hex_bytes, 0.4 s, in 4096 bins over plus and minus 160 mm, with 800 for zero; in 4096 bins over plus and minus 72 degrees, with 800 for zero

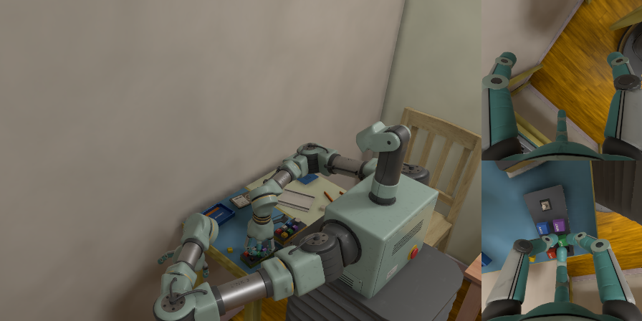R 87 1167 1182, -1 100 5, -7 5 -100, 16, tips 0 -15 147, 15 8 146, -13 7 146. L -156 1106 999, -29 95 13, 88 21 42, 142, tips 0 82 147, 71 -41 147, -71 -41 147. Base. Camera 1211, 1 56 83, 100 -2 0

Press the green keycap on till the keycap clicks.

800835773800800800C128007807FC84E82A8017A582D806800800800800800800000800800800800800800800800800800800800
